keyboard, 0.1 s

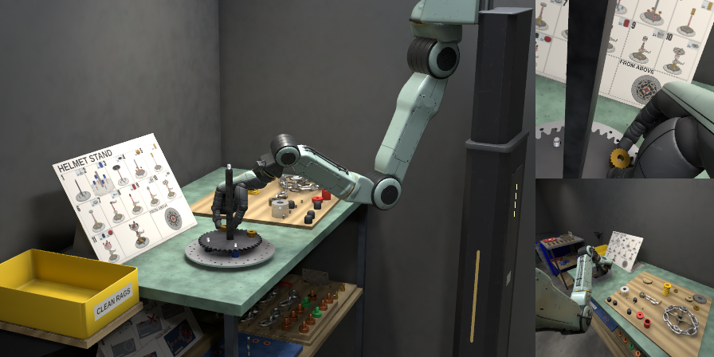R -116 698 2008, -21 94 -26, -83 -3 56, 12, tips 20 35 148, 21 78 150, 8 54 75, -14 52 67. Camera 763, 0 27 96, 100 0 0

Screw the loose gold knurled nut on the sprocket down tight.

> a1 r1 q7
